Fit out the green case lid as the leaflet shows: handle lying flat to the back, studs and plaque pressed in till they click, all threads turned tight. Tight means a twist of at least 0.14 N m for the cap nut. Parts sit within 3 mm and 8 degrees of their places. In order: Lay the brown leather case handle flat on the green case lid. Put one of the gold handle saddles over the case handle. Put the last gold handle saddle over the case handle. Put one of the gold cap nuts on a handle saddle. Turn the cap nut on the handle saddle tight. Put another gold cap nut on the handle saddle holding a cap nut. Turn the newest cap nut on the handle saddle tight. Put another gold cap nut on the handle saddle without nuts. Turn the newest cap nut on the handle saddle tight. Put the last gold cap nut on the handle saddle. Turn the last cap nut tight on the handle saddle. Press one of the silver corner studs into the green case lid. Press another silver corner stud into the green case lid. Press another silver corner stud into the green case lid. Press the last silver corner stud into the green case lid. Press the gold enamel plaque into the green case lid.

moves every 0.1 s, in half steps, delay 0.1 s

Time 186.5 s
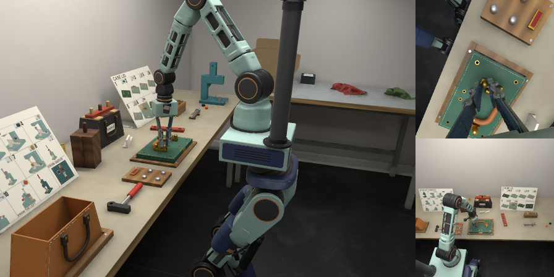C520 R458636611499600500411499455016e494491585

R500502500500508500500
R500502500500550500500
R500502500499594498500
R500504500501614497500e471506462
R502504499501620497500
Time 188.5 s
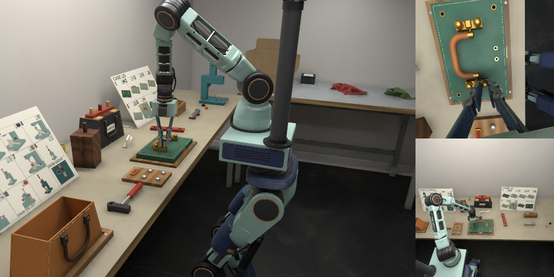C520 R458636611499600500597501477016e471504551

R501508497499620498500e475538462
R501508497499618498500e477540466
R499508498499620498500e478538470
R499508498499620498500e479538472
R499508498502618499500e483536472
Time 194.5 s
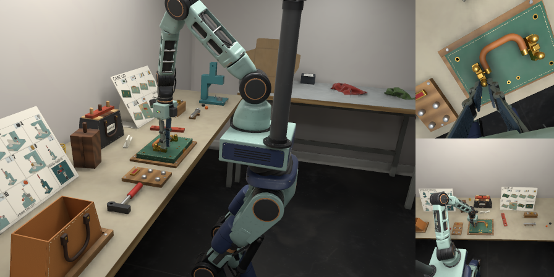C520 R459638610500600500550500586017e479496563

R500500500500522500500
R500500500
hold
R500500500500502500500
hold
R500500500500500500510
R500500500500500500509
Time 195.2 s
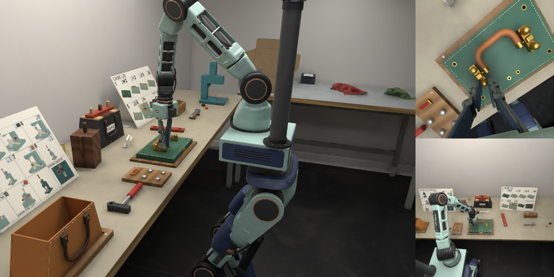C520 R459638610500600500562500579017e477498560

hold
hold
hold
hold
R500484500
R500466496500500500508
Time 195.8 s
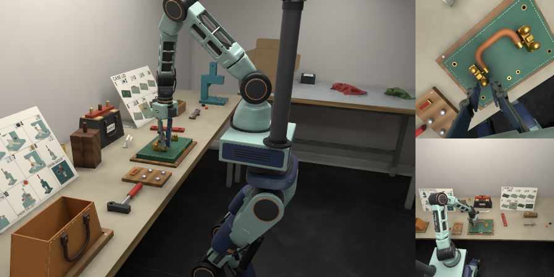C520 R459637610500600500562500579026e477498561

R501452468500494500500
R499450436500488500500
R499466406499482498500
R501490389499476498500e538474437
R501500378500474500500e536480437
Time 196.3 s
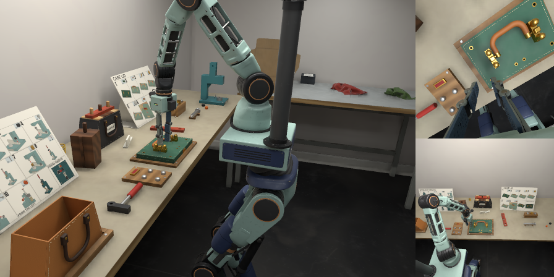C520 R459627594500600500553500585034e487489550

R501500378500476500500e538482443
R501500378499476498500
R501504382499476498500
R501520395498480501500
R502540416498484501500
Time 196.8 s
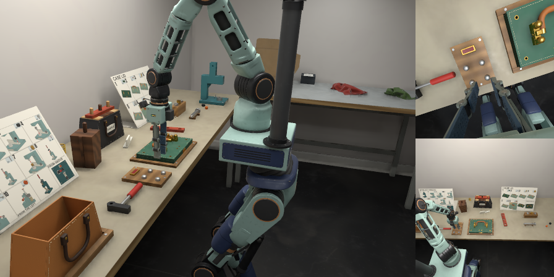C520 R459628561500600501532499595034e497484534

R501544451497490499500
R498538484
R500522500498500501500
hold
R500498500
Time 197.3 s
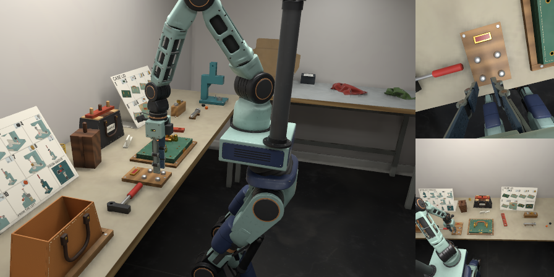C520 R459637552500600500526500597034e492489530

hold
hold
hold
R497508499
R492518497
R492532497
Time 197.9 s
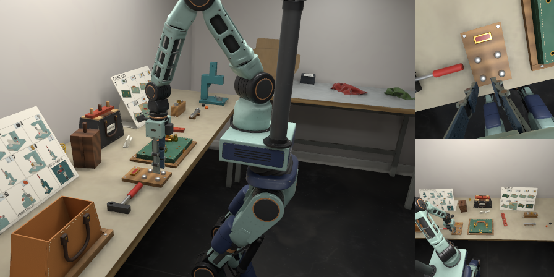C520 R459637552500600500526500597034e492489531

R497540497e464528501
R497536499e469524503
R499524498e480516510
R500510500e490506508
Re497500503
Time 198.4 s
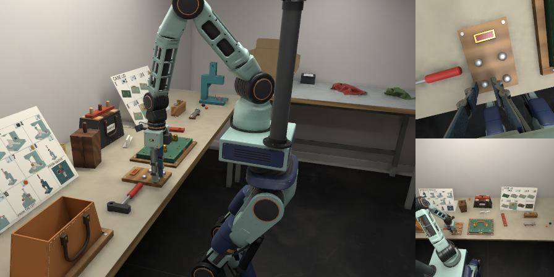C520 R457646551500600500526500597034e484495531

hold
R500500500500500500466
hold
hold
hold
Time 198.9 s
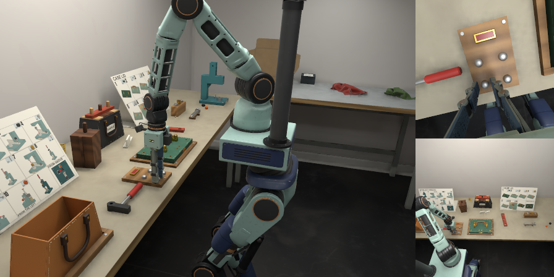C520 R457646551500600500526500597026e483495532

hold
hold
hold
hold
R500482500
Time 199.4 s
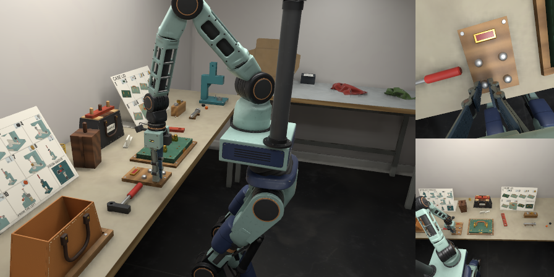C520 R457646551500600500526500597018e483495532

R499462503
R498432511
R497412527
R496430563
R492462599
